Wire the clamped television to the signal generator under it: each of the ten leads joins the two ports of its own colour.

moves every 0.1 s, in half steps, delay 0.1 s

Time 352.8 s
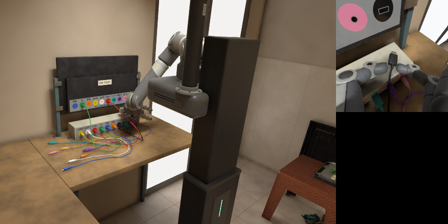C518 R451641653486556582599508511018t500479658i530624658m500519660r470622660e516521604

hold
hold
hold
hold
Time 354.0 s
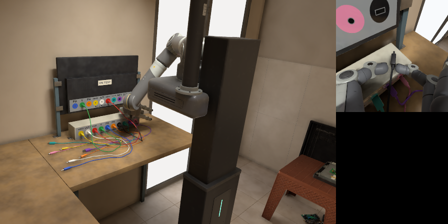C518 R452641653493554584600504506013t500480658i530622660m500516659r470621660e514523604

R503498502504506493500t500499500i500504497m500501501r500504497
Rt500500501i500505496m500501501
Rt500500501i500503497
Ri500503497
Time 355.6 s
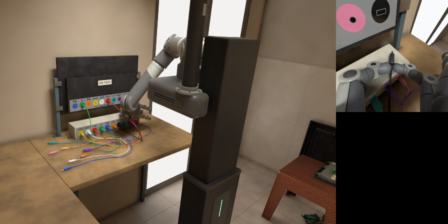C518 R453640653498552586600500502003t500486659i530614666m500512661r470612667e511524603

Ri500492505
Ri500492505r500494504
Ri500492505
hold
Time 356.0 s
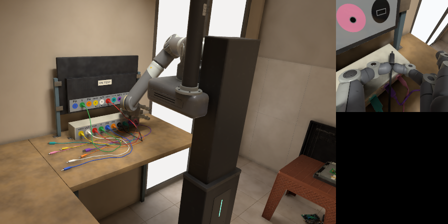C518 R453640653498552586600500502003t500486659i530604672m500512661r470606672e511524603

hold
hold
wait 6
Ri500515490r500512492
Ri500520487r500515490
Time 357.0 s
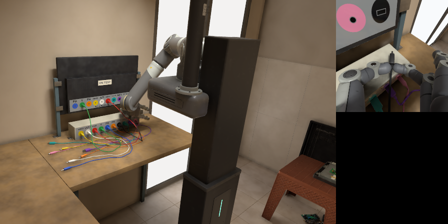C518 R453640653498552586600500502003t500486659i530600674m500512661r470604673e511524603

Ri500519487
Ri500515488r500509492
Rr500508494
Rr500507494
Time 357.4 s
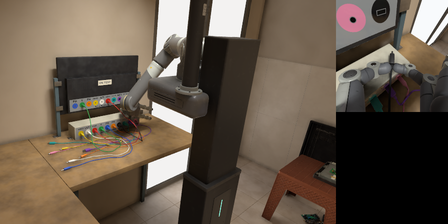C518 R453640653498552586600500502003t500486659i530623659m500512661r470617664e511524603

Rr500507494
hold
hold
R500496500
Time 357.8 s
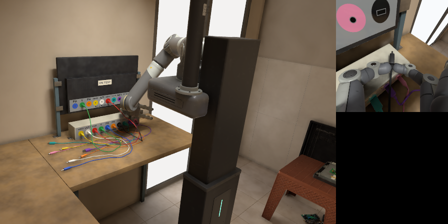C518 R453640653498552586600500502003t500486659i530624657m500512661r470624657e511524603

R500490500
R500484500
R500482500
R499486502
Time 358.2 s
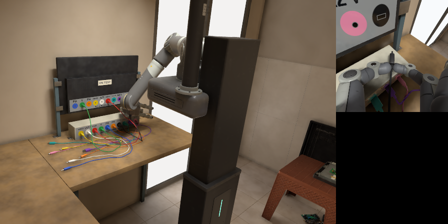C518 R453638653498552586600500502003t500486659i530624657m500512662r470624657e511523603

hold
hold
hold
R501486498500490500500
R504472498501480498500
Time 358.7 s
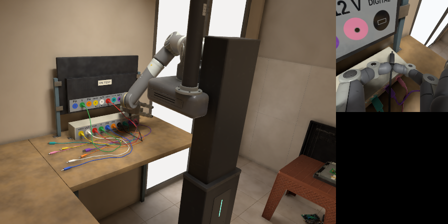C518 R453637653498552586600500502003t500486659i530624657m500512662r470624657e511521603

R508470498502476489500
R507478497503476478500
R502482497506478473500
R504482498506478473500
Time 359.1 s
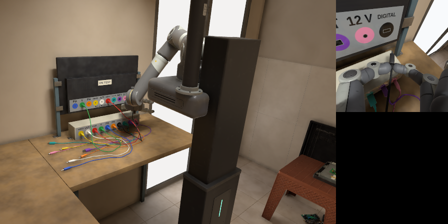C518 R454631653488551585598491519003t500486659i530624657m500512662r470624657e514512603

R506482499506478476500
R507484497508478477500
R507486497511476476500e493480496
R507486497511476476500e498482496
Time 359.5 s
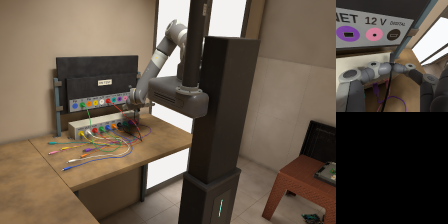C518 R455628652483549585589471535003t500486659i530624657m500512662r470624657e511506602

R507486497511478476500
R507488497513478477500
R504488498514478478500
R506488499517480478500
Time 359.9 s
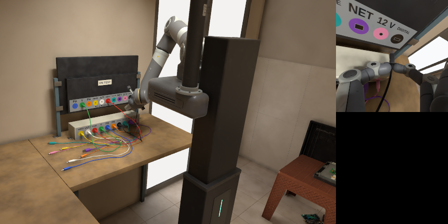C518 R456624651476545586574452546003t500486659i530624657m500512662r470624657e509502601

R508488498517480478500
R507488497518482476500
R506488499521490475500
R504490498523496476500
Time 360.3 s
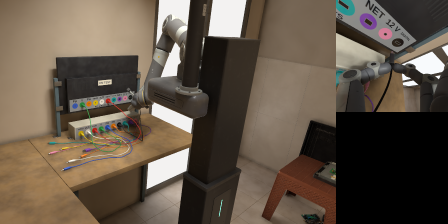C518 R457621651470538588554431548003t500486659i530624657m500512662r470624657e504501600

R506492499524498475500
R504492501525500473500
R502494501524500475500
R499496502524500475500
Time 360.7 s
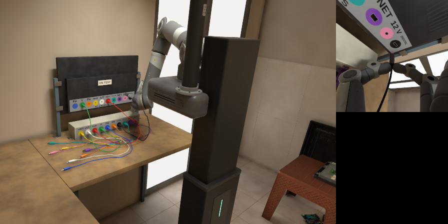C518 R458619651474528593540416537003t500486659i530624657m500512662r470624657e500505599

R499496504525502473500
R498496503524502475500
R495498504524500475500
R494500506524500475500
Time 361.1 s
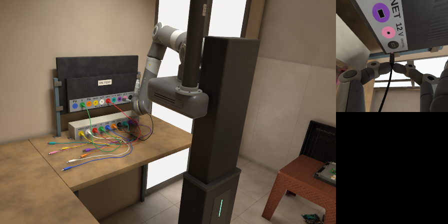C518 R458618652479516597521404520003t500486659i530624657m500512662r470624657e494511598

R492500509525500476500
R489500510523500476500
R494502506514502485500
R497500501
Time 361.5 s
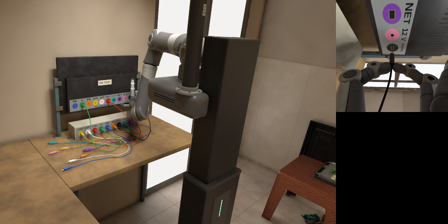C518 R456618654480502598502400502003t500486659i530624657m500512662r470624657e489520596

R501500498500500500500
hold
hold
hold
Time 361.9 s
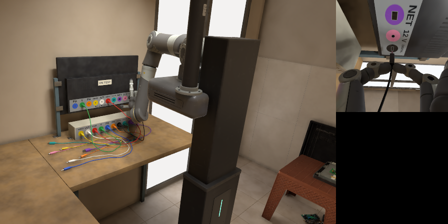C518 R456618654481500598500400500003t500486659i530624657m500512662r470624657e488521596

hold
hold
R496500507
R492500512500498500500
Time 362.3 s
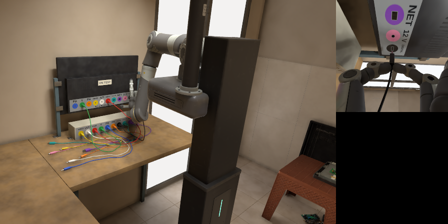C518 R456618654481500598500400500003t500486659i530624657m500512662r470624657e488521596

R490500512
R491500511
R493500507
R494500506
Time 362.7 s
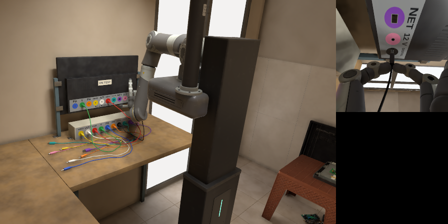C518 R454618656480500598500400500003t500486659i530624657m500512662r470624657e487521595

R494498506
R493500507
hold
hold
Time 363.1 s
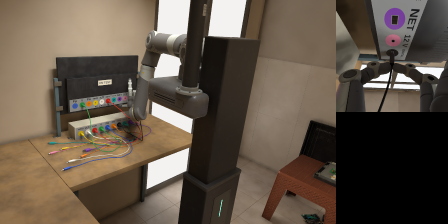C518 R453618657480500598500400500003t500486659i530624657m500512661r470624657e486521595

R493498507
R491498511
R487498513
R486498515
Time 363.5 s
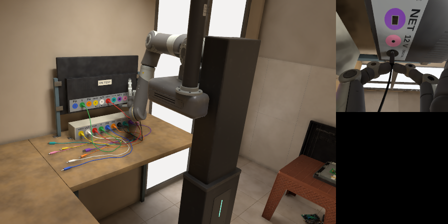C518 R453618657480500598500400500003t500486659i530624657m500512661r470624657e486521595

R485496516
R484496518
R481496518
R480496520
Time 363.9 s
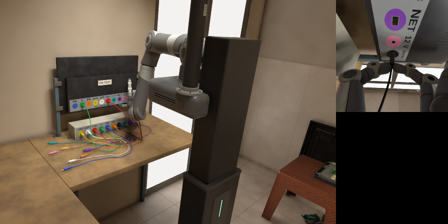C518 R453618658480500598500400500003t500486659i530624657m500512661r470624657e486521595

hold
hold
R493498507t500493499i500501499m500503498r500500499
R499500502t500488500m500511499
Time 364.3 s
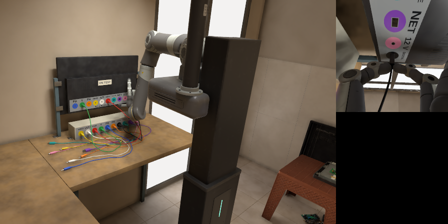C518 R452618658480500598500400500003t500486659i530624657m500512661r470624657e486521595

R501500498t500487499m500513498r500501499e508504505
R504500493t500491499i500501499m500511500r500505496
R505498482t500498499m500502500r500505496
R502498468t500502500r500503497
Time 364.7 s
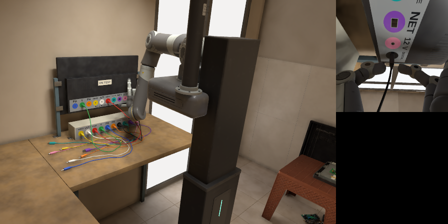C518 R452617658480500598500400500025t500474658i530624658m500523659r470624658e487521595

R504488457493502507500m500498501
R508474455485504516500
R509468461481502521500r500503497
R505468467480500523500
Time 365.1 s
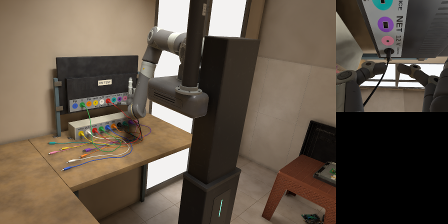C518 R454614648481506598508401508022t500477658i530623658m500521660r470622659e489516596

R503468473477502524500
R502468475475502524500
R503468478476500522500
R501468477479498522500
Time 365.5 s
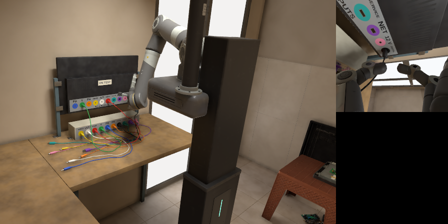C518 R454607642479520596526407525021t500477658i530623658m500521660r470622659e494502597

R497472472486500515500
R491480466494498506500
R483494456492488505500
R482508447488478507500e513492502
